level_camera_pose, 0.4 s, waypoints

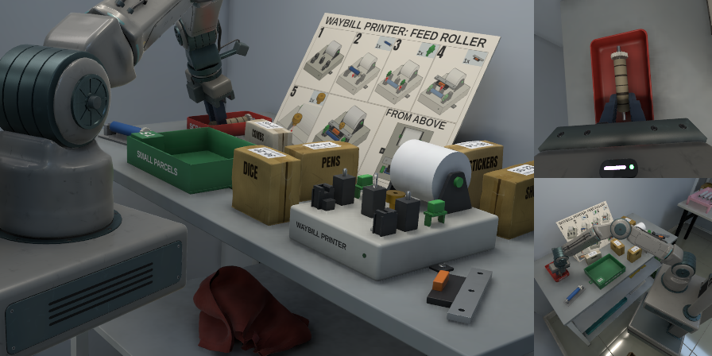R -86 375 1714, 20 90 38, 59 20 -78, 20. Base. Camera 399, 1 28 96, 100 -5 0
R478594678520590538559520422020 B500500500

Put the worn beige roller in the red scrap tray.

R478594678519590538559520422035 B501500499
